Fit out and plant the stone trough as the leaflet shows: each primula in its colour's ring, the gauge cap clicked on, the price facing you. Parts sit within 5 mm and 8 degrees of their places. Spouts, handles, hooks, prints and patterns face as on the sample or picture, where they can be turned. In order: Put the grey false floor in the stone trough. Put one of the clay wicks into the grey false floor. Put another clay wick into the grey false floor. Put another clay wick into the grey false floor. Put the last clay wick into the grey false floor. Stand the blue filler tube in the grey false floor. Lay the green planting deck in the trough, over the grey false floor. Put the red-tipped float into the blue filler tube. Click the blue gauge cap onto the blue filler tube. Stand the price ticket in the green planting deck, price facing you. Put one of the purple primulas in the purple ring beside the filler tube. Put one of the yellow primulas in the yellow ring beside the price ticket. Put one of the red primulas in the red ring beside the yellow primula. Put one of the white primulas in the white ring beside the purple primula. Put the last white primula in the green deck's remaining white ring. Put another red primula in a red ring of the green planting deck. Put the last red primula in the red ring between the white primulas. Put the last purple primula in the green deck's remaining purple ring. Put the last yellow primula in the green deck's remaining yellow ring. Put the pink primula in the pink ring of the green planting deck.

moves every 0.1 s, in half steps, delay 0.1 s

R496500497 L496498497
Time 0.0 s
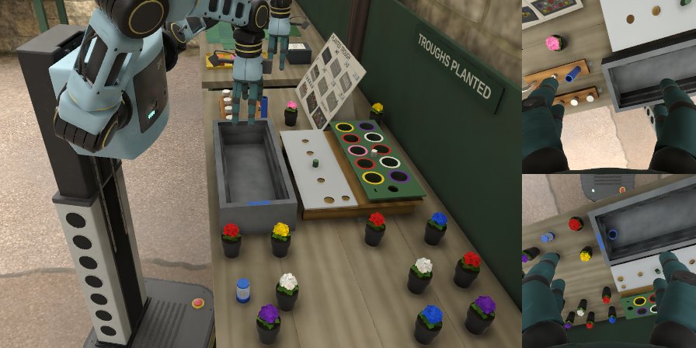C535 R496619489500600500515500599112t519434631i519566631m481566631r481434631e450543431 L518628593500600500485500401112t519566631i519434631m481434631r481566631e454603622

B498499506
B492498521
R496498499 B485497537
B483496543
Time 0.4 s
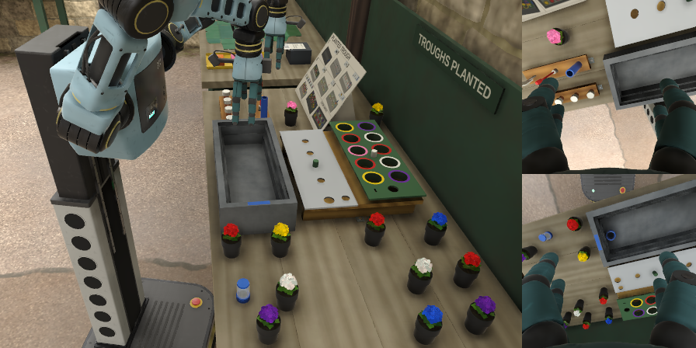C535 R494620494499600500509500600112t519434631i519566631m481566631r481434631e450543433 L510628598499600500491500400112t519566631i519434631m481434631r481566631e444603624

B485496537
B492498521
L506502495
hold
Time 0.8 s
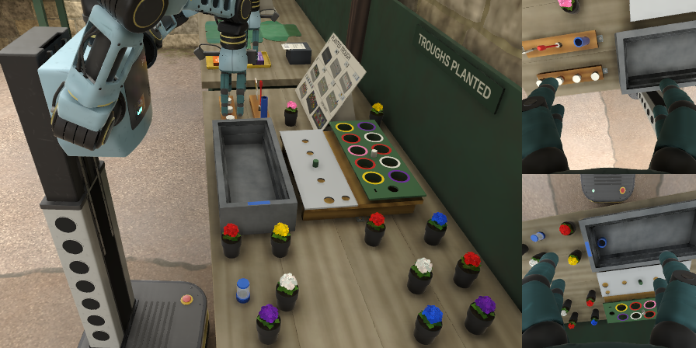C535 R488619500500600500502500600112t519434631i519566631m481566631r481434631e451543436 L495627605500600500498500400112t519566631i519434631m481434631r481566631e431604626

hold
R496498499
hold
hold
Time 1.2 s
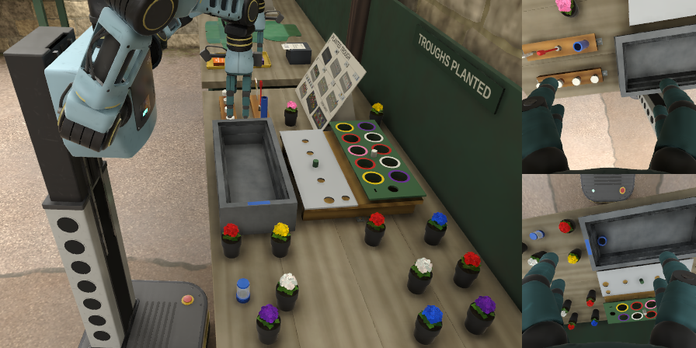C535 R489619500500600500502500600112t519434631i519566631m481566631r481434631e451543436 L498628605500600500498499400112t519566631i519434631m481434631r481566631e431603626

hold
hold
hold
hold
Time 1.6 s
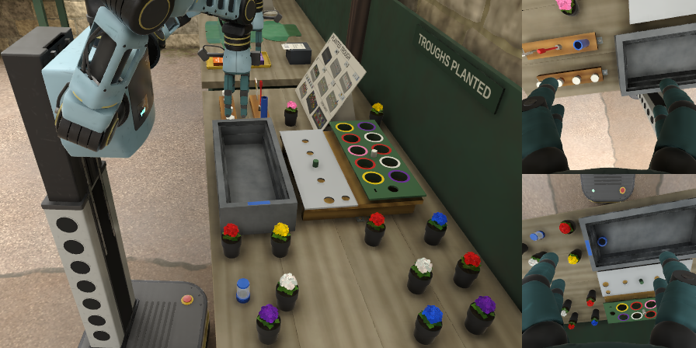C535 R490619500500600500502500600112t519434631i519566631m481566631r481434631e451543436 L498628605500600500498500400112t519566631i519434631m481434631r481566631e431604626

hold
R498508480500496500500t500502500i500498500m500498500r500502500 L503506484t500498500i500502500m500502500r500497500e515514498
R504520461500492500500t500512500i500488500m500488500r500512500 L516518469499498502500t500488500i500512500m500512500r500488500e533526495
R512538433500486500500 L534536444499496502500t500488500i500512500m500512500r500488500e559536487
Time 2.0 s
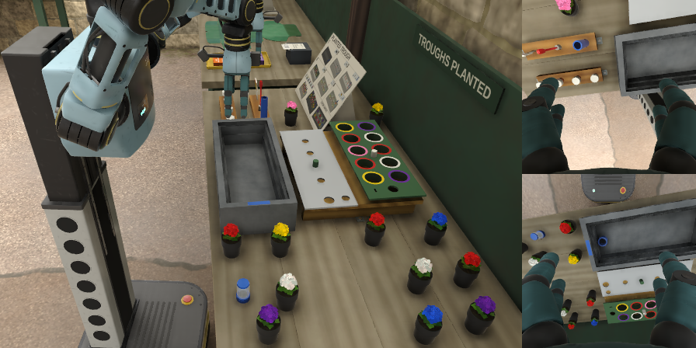C535 R489620498500600500500500600108t519438632i519562632m481562632r481438632e452543434 L498629604499600499498499400108t519562631i519437631m481437631r481562631e433605626

R518552407500480500500t500511500i500489500m500489500r500511500e517526426 L550548421501496504500t500489500i500511500m500511500r500489500e576544477
R520562387500476500500t500511499i500490499m500490499r500510499e524540403 L559558403501496504500t500489500i500511500m500511500r500489500e589548469
R521568377500472500500t500511500i500489500m500489500r500511500e529556385 L564562394501494504500t500489500i500511500m500511500r500489500e593538462
R521572372500470500500t500511500i500489500m500489500r500511500e527570380 L565566390501494504500t500489500i500511500m500511500r500489500e591526457
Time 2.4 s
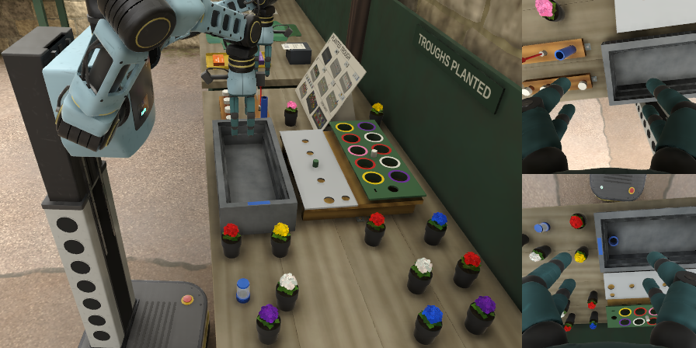C535 R493629482500600500488500599078t519454631i519548631m481548631r481452631e455549420 L507638590496600499501499400078t519546631i519452632m481452632r481548631e446612621

R521572372500470500500t500512500i500488500m500488500r500512500e522588375 L565568392501494504500t500489500i500511500m500511500r500489500e588514454
R521574372498470499500t500511500i500489500m500489500r500511500e514604373 L567570393499494504500t500489500i500511500m500511500r500489500e585506449
R521574370499472497500t500505500i500495500m500495500r500505500e503618375 L567570393499494504500t500489500i500511500m500511500r500489500e585502442
R524574369499472497500t500503500i500495500m500495500r500505500e490626384 L567570393499494504500t500488500i500512500m500512500r500488500e583504434
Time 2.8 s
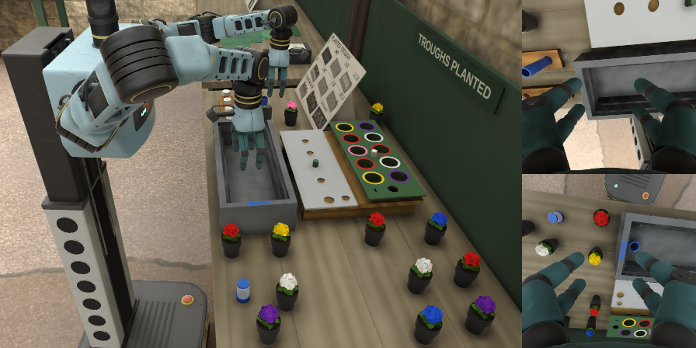C535 R496640464499600501473499596055t519466631i519537631m481537631r481463631e457559404 L517648575493600499504500400056t519535631i519463632m481463632r481537632e457614616

R524574369499472497500t500503499i500495499m500495499r500505499e476628396 L567570393499494504500t500495500i500512500m500512500r500488500
R522576369498472499500t500511498i500484497m500484497r500516497e463620411 L567572393499494504500t500494499i500506499m500506499r500494499
R521576370496472499500t500504499i500494499m500494499r500506499e454606427 L566574395499492502500i500506499m500506499r500495499
R521578370496472499500t500497501i500502501m500502501r500498501e449588442 L566576395499492502500t500492498i500509497m500509497r500491497
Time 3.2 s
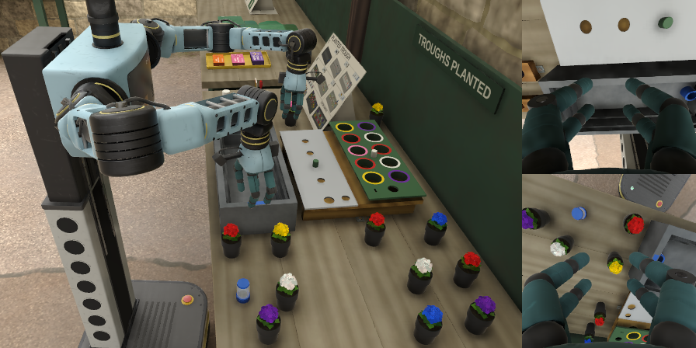C535 R501653441500600502456498590037t519473630i519526630m481526630r481474630e452584383 L530661556489599499508500400034t519524631i519474631m481474631r481525631e473617600

R522580375496472499500i500506501m500506501r500494501e453576456 L563578398499494502500t500499500i500502500m500502500r500498500
R520582383498474499500e459562469 L561580406499494504500t500494499i500510498m500510498r500490498
R518582395498478499500e467550477 L553580416t500502501i500498501m500498501r500502501
R512572420498482499500 L538572437499496502500
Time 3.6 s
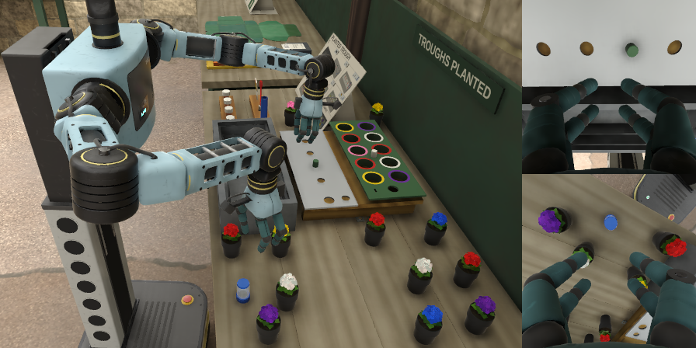C535 R505667422499600501444499583048t519468631i519532631m481532631r481468631e444595377 L540673540486599499512500401022t519520630i519482630m481482630r481518630e483621582

R508556446 L523558459
R503534471 L510536480
R499516489 L503520497
L499508502
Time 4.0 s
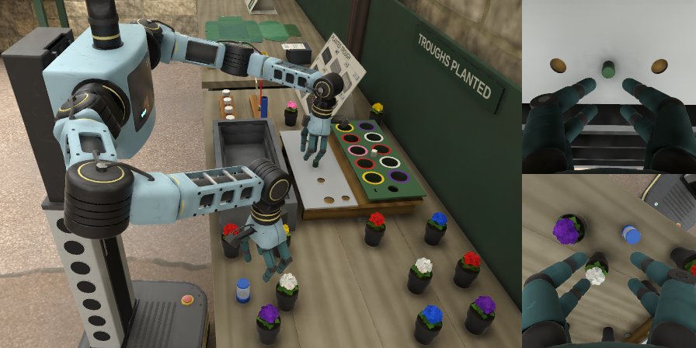C535 R506674415499600501440499580048t519467631i519532631m481532631r481468631e443598376 L543681535486599499512501401029t519523631i519477631m481477631r481523631e485623575

hold
L497500501
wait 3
R497496503 L495498503
L494498505
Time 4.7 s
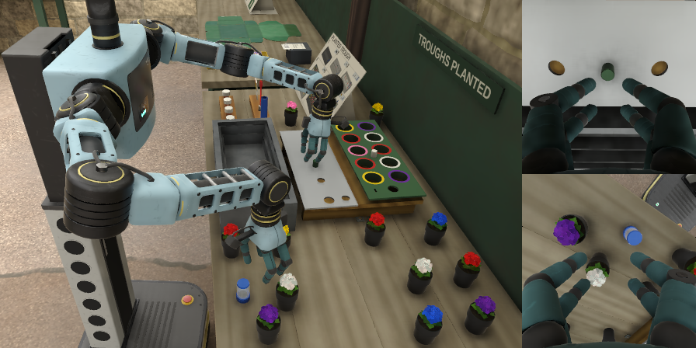C535 R506674415500600500440499580048t519467631i519532631m481532631r481468631e443598376 L543681535486599499513500401029t519523631i519477631m481477631r481523631e485623575

R497496503
hold
hold
hold
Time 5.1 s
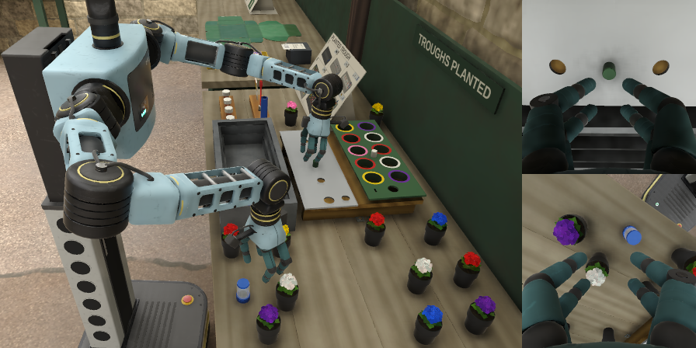C535 R506674415500600500440499580048t519467631i519532631m481532631r481468631e443598376 L543681535486599498513500401029t519523631i519477631m481477631r481523631e484623575

L499514502
L501530503
L501540503
L499540502
L499528502
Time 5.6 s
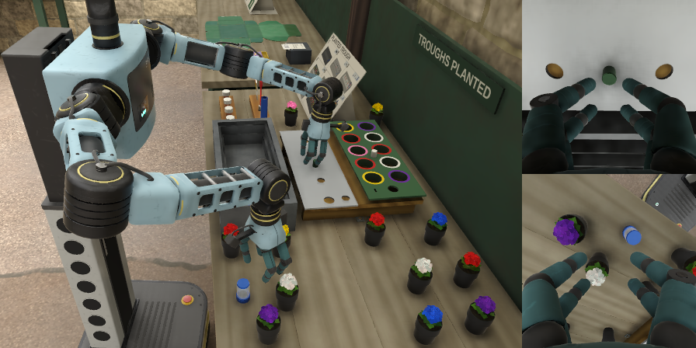C535 R506674415500600500440499580048t519467631i519532631m481532631r481468631e443598376 L543685535486599499512500401029t519523631i519477631m481477631r481523631e484624574

hold
hold
hold
hold
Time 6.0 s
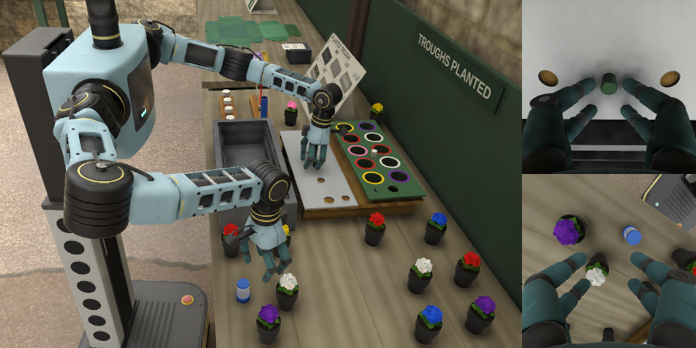C535 R506674415500600500440499580048t519467631i519532631m481532631r481468631e443598376 L543688535486599498513500401029t519523631i519477631m481477631r481523631e484625573

Lt500495500i500504500m500504500r500496500
hold
Lt500495500i500504500m500504500r500496500
Lt500495500i500504500m500504500r500496500
Lt500495500i500504500m500504500r500496500
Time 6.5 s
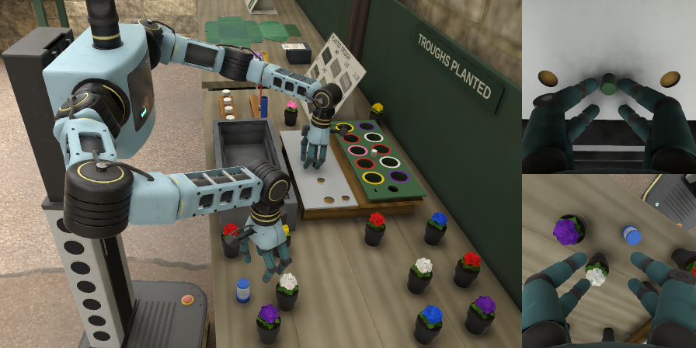C535 R506674415500600500440499580048t519467631i519532631m481532631r481468631e443598376 L543688535486599498513500401020t519518631i519481631m481481631r481519631e484625573

Lt500495500i500504500m500504500r500496500
Lt500501500i500502500m500504500r500496500
Li500499500m500504500r500496500
Lm500504501r500496501
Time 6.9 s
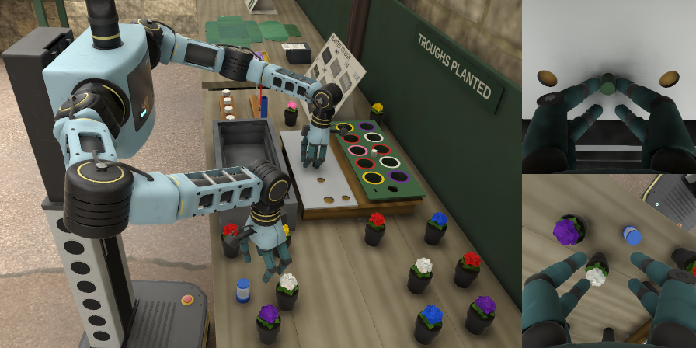C535 R506674415500600500440499580048t519467631i519532631m481532631r481468631e443598376 L543688535486599499513500401016t519515631i519483631m481486631r481514631e484625573

Lm500504500r500496500
Lm500505500r500495500
Lm500505500r500495500
Lm500505500r500495500
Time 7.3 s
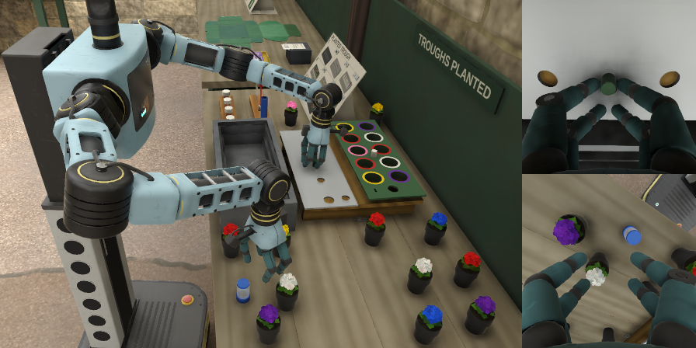C535 R506674415500600500440499580048t519467631i519532631m481532631r481468631e443598376 L543688535486599499513500401018t519516631i519482631m481491631r481509631e484625573

Lt500499500i500501500m500501500r500499500
Lt500491496i500514495m500511494r500489494
Lt500495500i500505500m500503500r500497500
Lt500498499i500504499m500505498r500495498
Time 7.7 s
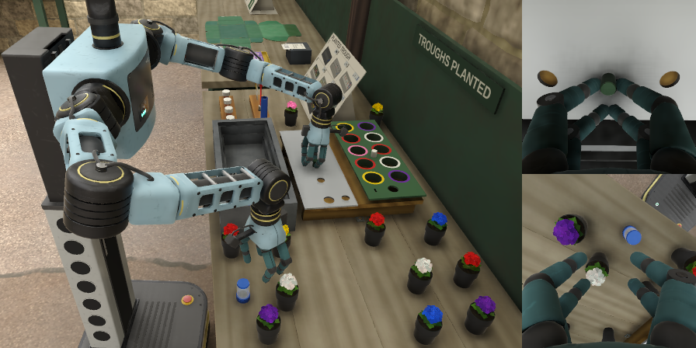C535 R506674415500600500440499580048t519467631i519532631m481532631r481468631e443598376 L543688535486599499513500401015t519514631i519484631m481494631r481506631e484626573

Lt500490496i500515494m500516492r500484492
Lt500483491i500527486m500526483r500474483
Lt500481490i500530483m500529480r500471480
Lt500481491
L496486501502498501500
L496474501
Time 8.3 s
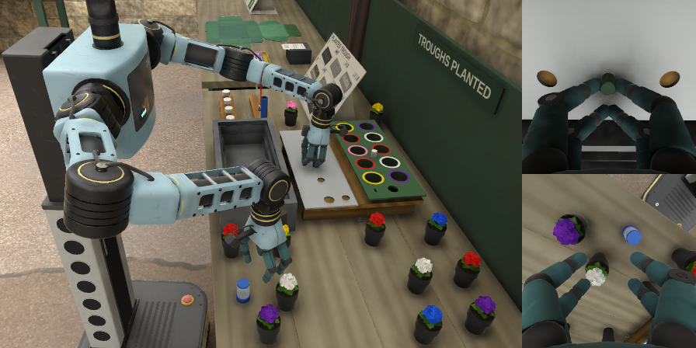C535 R506674415500600500440499580048t519467631i519532631m481532631r481468631e443598376 L543688535486599499513501401012t519513630i519485631m481495630r481505630e484625573

L498460499506500500500
L496450501506500500500
L484440504506500500500
L468438509
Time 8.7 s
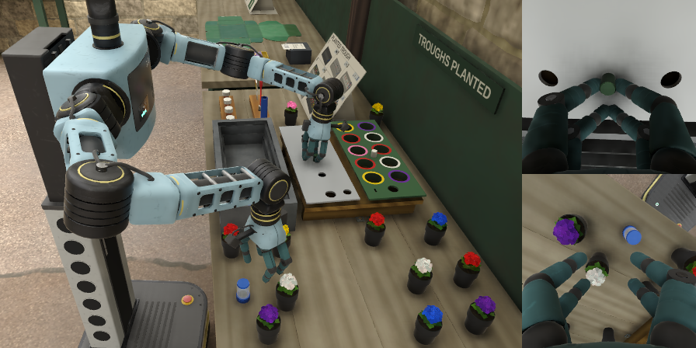C535 R506674415500600500440499580048t519467631i519532631m481532631r481468631e443598376 L543681535486599502513504401012t519513630i519485631m481495630r481505630e485623574

L438446517
L409460524
R497498503 L383474527
L366482521
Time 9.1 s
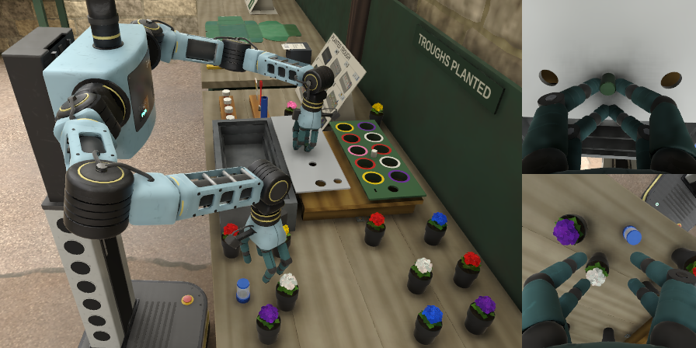C535 R506674415500600501440499580048t519467631i519532631m481532631r481468631e443598376 L531674538487599503513504401012t519513630i519485631m481495630r481505630e480622587

L357486508
L357488496
L364492481
L372500473
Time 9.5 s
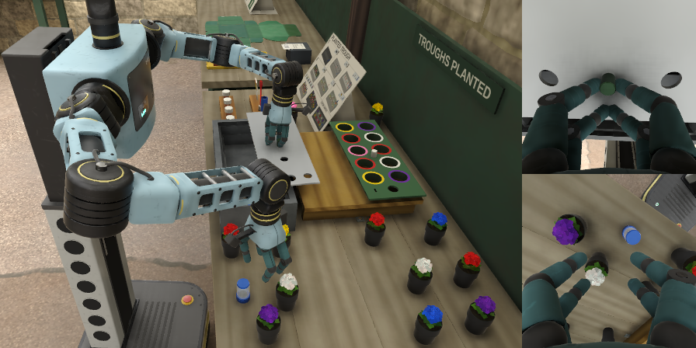C535 R506674415500600500440499580048t519467631i519532631m481532631r481468631e443598376 L509672538487599503513504401012t519513630i519485631m481495630r481505630e472624598

L391512473
L413522477
L438528485
L461526492
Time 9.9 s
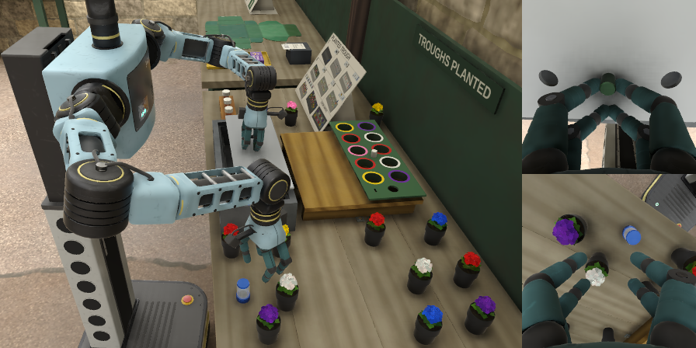C535 R506674415500600500440499580048t519467631i519532631m481532631r481468631e443598376 L495675534487599503513505401012t519513630i519485631m481495630r481505630e469627601

L478518497
L487510500499500502500
hold
L497500501
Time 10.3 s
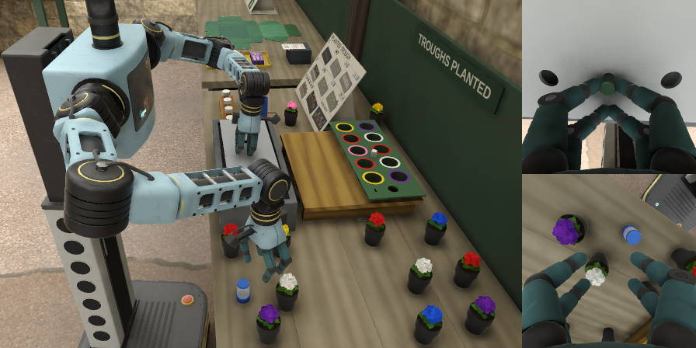C535 R506674415500600500440499580048t519467631i519532631m481532631r481468631e443598376 L492677533486599503513505401012t519513630i519485631m481495630r481505630e468628601

hold
Lt500483492i500530483
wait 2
L497504501
L497512501500502500500
